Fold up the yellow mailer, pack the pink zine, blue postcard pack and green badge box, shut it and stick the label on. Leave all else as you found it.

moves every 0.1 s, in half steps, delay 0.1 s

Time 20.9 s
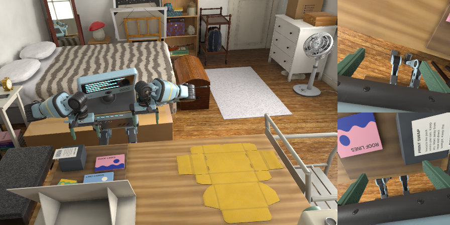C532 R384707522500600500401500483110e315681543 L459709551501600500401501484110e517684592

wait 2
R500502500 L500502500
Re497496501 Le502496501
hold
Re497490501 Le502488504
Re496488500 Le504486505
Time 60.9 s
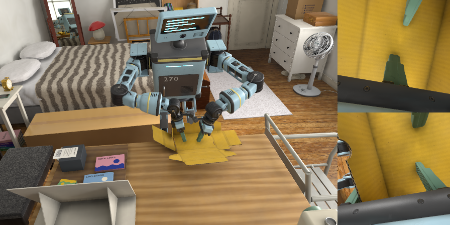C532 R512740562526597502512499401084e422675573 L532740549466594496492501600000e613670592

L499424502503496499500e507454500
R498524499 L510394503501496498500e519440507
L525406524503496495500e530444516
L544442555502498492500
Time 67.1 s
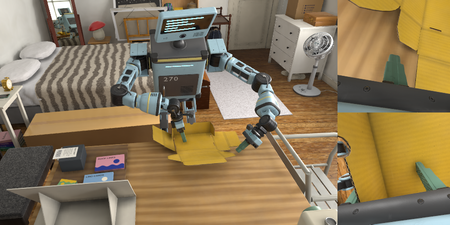C532 R512740562527596499511496401085e422675573 L582739525431570483483507598000e628679608

L450500486500504500500
L440498494
L448494508502502497500
L464478525503502488500
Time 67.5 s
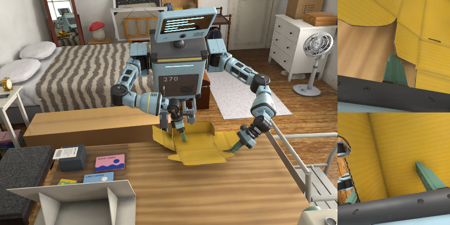C532 R512740562526596499511496401085e422675573 L572738525431571485485506599000e626679606

L478460533502500478500e526446511
L482456534502500469500e520432502
L475458529506500464500
L464468518505500461500
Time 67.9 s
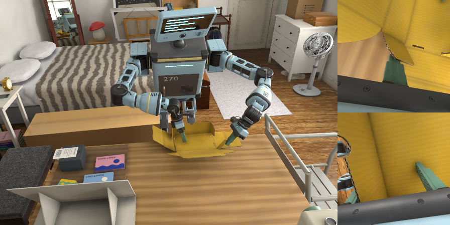C532 R512740562527596499511496401085e422675573 L566729532448585486486508599000e630667606

L455474505504500463500
L448486494505500465500
L444498485505500465500
L446514477504500470500
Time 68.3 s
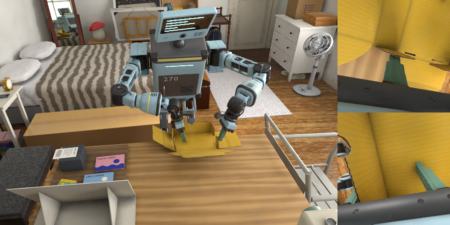C532 R512740562526596499511496401085e422675573 L557725532470595488488509599000e623659599

L449524472503502476500e422490448
L459540471502500480500e427500458
L467542473502500485500
L482526487
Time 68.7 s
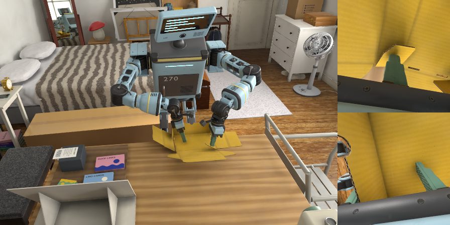C532 R512740562527596499511496401085e422675573 L546732526489599490490508599000e603658586

L499496502500500500500
L522456518499500506500
L538426530499500509500
L549420543499500509500
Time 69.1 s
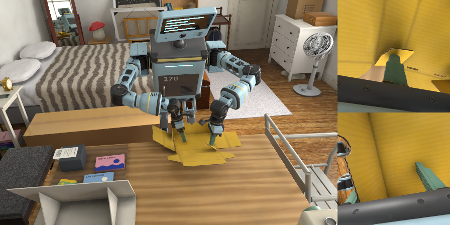C532 R512740562527596499511496401085e422675573 L549726528487599490490509599000e606657587

L555430556500500507500e582462558
L561464574500500507500e584478567
L561494588500500507500e586498578
L563514596500500507500e585508588
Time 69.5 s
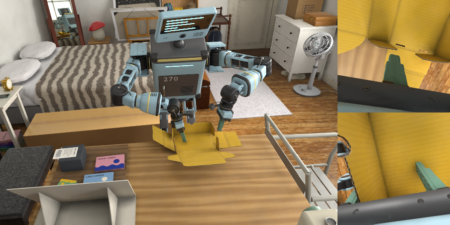C532 R512740562527596499511496401085e422675573 L562715545481598489489509599000e628650604

L564512595498500508500
L566524589499500509500
L572538578501500510500
L580552557499500509500
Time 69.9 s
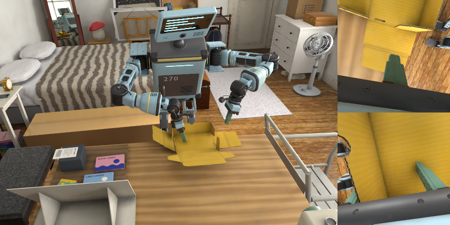C532 R512740562527596499511496401085e422675573 L577720564475596487488510599000e643654626

L582564538499500509500
L582574523501500510500
L577574511501500510500
L551548505499500506500
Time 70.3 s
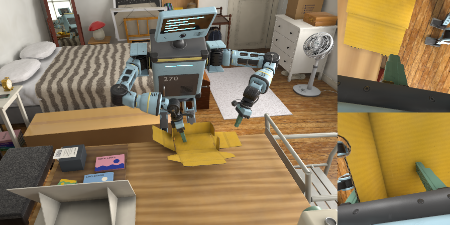C532 R512740562527596499511496401085e422675573 L594735571468594487488510599000e649660641

hold
hold
hold
L499502497
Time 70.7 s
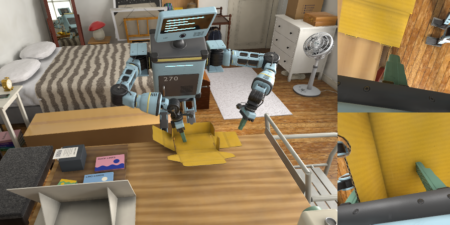C532 R512740562527596499511496401085e422675573 L596737572467593486488510599000e649661643

hold
hold
L499502497
hold
L499502497
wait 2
L489528496500500507500
L478554494499500513500e495508478
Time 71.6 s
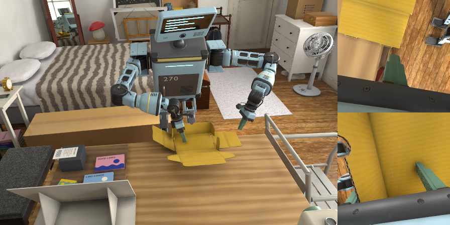C532 R512740562527596499511496401085e422675573 L596737571467593486488510599000e649661643

L475556494500500516500e492512474
L475532492498500520500
L472484492498500527500
L470436491497500533500
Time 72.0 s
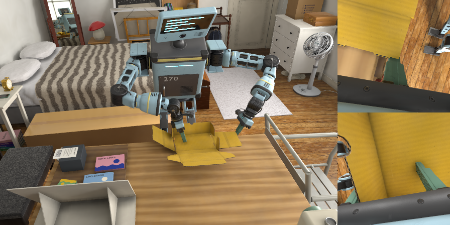C532 R512740562527596499511496401085e422675573 L590746570454588485486509599000e648663639

L458410489498500531500
L452410487499500525500
L447418487500502516500
L443426489
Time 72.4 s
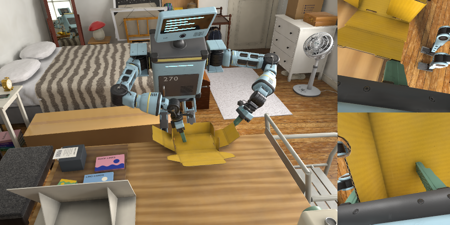C532 R512740561526596499511496401085e422675573 L582728569437576484485508598000e649662643

L436438490501500491500
L433450490502500478500e485466447
L428462492503502467500e471460420
L427470493504500463500e457458404
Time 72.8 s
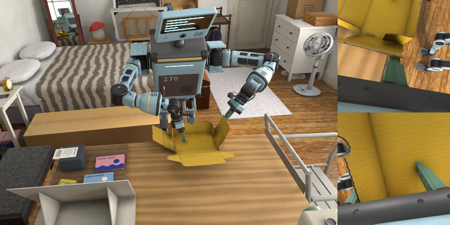C532 R512740561526596499511496401085e422675573 L566715567448584485487509599000e646655631

L427476493505500461500
L441474493505500465500
L480448490502500478500
L521432485
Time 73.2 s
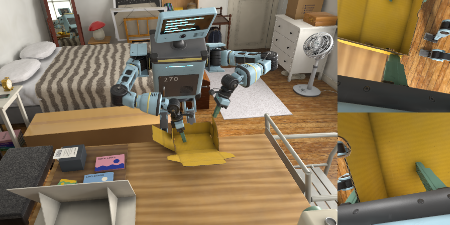C532 R512740561527596499511496401085e422675573 L555707565470595487489510599000e636646614

L531456453507500492500
L516494419514502485500e454480444
L501526398519504481500e425486415
L497544393519504481500
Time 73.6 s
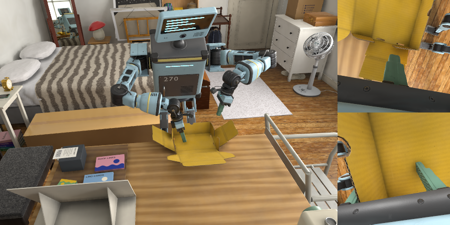C532 R512740561526596499511496401085e422675573 L559702551479598495491503600000e628642605

L496560397519504481500
L496560406518504483500
L498542441512502488500
L500518477
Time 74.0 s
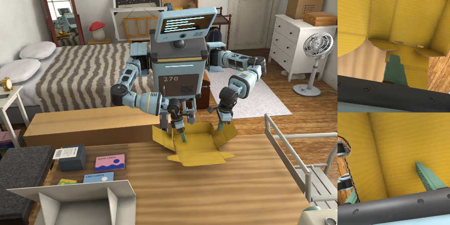C532 R512740561526596499511496401085e422675573 L558712534490599508493491599000e612646592

L503504495
hold
L502504497500500500540
L499508495500500500540
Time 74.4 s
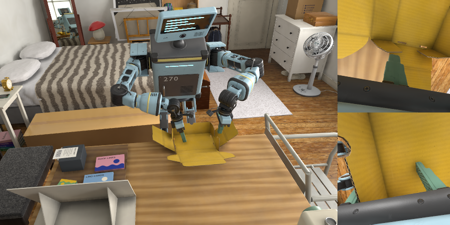C532 R512740561526596499511496401085e422675573 L558713533491599508493491599006e609648590

L498514492500500500540
L496518491502500501540
L496522491503500499540
L496532491503500499539e485510491
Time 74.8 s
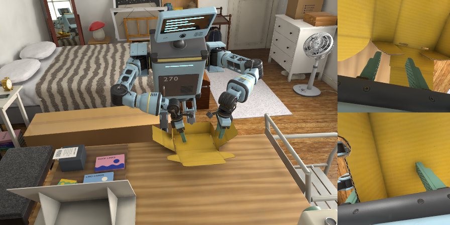C532 R512740561526596499511496401085e422675573 L557716532491599509493490599063e607650588

L498542492
L499542502
L499534513
L499514525
